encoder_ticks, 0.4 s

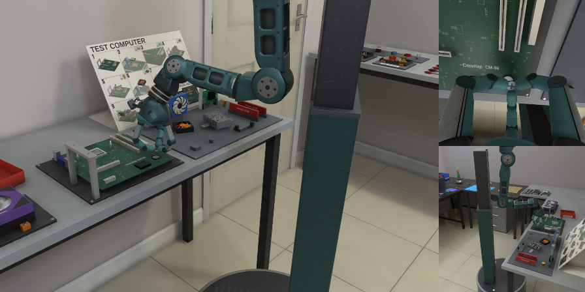R joints 8 -14 111 29 -70 130, 351 10 34, 0 -1 -100, -79 -62 1, 14, tips 0 -15 137, 13 8 137, -13 8 137. Torso joints 777. Base. Camera -83 1042 579, 21 -88 -43, -97 -25 2
2144,1893,3314,2379,1246,3529,14,0,-15,137,13,8,137,-13,8,137,777,0,0,2048

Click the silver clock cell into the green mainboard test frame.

2130,1896,3284,2391,1270,3513,0,0,-11,134,7,4,132,-6,3,131,777,0,0,2048
